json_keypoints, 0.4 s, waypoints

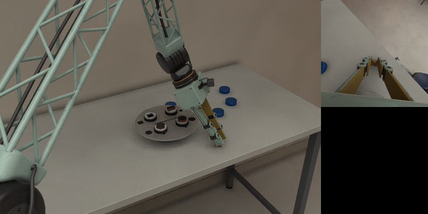R 770 -356 37, -10 -49 -87, -98 20 0, 24. Base. Camera -280 -337 787, 85 15 -51, 15 -99 -4
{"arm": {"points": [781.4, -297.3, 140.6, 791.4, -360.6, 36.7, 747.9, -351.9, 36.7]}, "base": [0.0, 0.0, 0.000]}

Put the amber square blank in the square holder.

{"arm": {"points": [782.1, -275.7, 203.2, 798.2, -338.7, 100.4, 758.1, -333.3, 98.8]}}
